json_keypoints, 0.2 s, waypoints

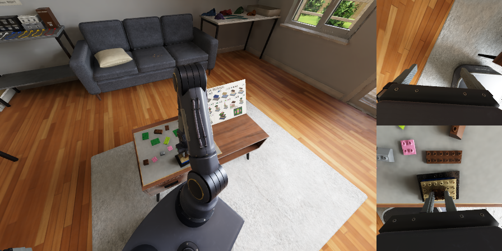R 287 -335 496, 0 0 -100, -35 -94 0, 24. L 421 437 597, 0 0 -100, 0 -100 0, 110. Base. Head -49 50. Camera 23 -57 1244, 42 -48 -77, -75 -66 0
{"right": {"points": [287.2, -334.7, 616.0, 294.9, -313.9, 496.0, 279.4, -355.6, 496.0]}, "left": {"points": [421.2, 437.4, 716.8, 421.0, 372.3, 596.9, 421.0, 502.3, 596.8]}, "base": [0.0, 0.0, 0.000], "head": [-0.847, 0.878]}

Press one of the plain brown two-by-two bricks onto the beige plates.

{"right": {"points": [287.1, -334.8, 616.1, 296.7, -309.4, 496.1, 277.7, -360.4, 496.1]}, "left": {"points": [421.3, 437.3, 716.9, 421.0, 372.2, 596.9, 421.0, 502.2, 596.8]}, "base": [0.0, 0.2, 0.000]}
